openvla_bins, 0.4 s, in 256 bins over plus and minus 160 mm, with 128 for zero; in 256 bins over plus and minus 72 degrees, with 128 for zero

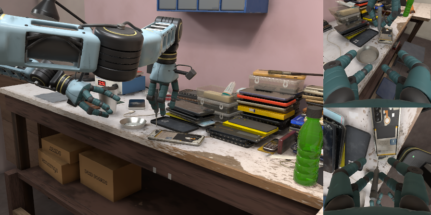R 1 -4 1018, -7 92 38, -43 32 -84, 44, tips 19 -30 131, 19 30 131, -19 10 129, -19 -14 131. L -160 0 1065, 89 46 -3, -17 27 -95, 87, tips 19 52 131, 19 -51 131, -19 -18 131, -19 18 131. Camera 1070, 1 -96 -27

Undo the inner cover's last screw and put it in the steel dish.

117 129 126 127 201 149 100 128 128 128 128 128 128 128 128 128 128 128 128 128 128 128 128 128 128 197 128 128 128 128 128 128 128 128 128 128 128 128
